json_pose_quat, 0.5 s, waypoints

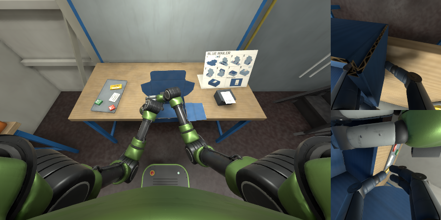R 588 124 902, 16 89 -43, -36 45 82, 6, tips 0 -7 142, 12 16 146, -12 15 147. L 531 110 821, 38 -14 -91, -2 99 -16, 3, tips 0 4 142, 12 -17 145, -12 -17 146. Base. Head 0 58. Camera 98 -1 1556, 53 0 -85, 0 -100 0
{"right": {"position": [0.588, 0.124, 0.902], "rotation": [0.163, -0.115, 0.836, 0.511], "gripper": 0.006, "thumb": [0.000, -0.007, 0.142], "index": [0.012, 0.016, 0.146], "middle": [-0.012, 0.015, 0.147]}, "left": {"position": [0.531, 0.110, 0.821], "rotation": [0.192, -0.023, 0.978, -0.075], "gripper": 0.003, "thumb": [0.000, 0.004, 0.142], "index": [0.012, -0.017, 0.145], "middle": [-0.012, -0.017, 0.146]}, "base": [0.000, 0.000, 0.000], "head": [0.001, 1.011]}

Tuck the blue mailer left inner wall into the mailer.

{"right": {"position": [0.585, 0.124, 0.890], "rotation": [0.153, -0.110, 0.835, 0.517], "gripper": 0.047, "thumb": [0.000, -0.047, 0.149], "middle": [-0.012, 0.016, 0.146]}, "left": {"position": [0.532, 0.110, 0.824], "rotation": [0.194, -0.023, 0.978, -0.077], "gripper": 0.000, "thumb": [0.000, -0.013, 0.133], "index": [0.012, -0.003, 0.139], "middle": [-0.012, 0.002, 0.136]}}
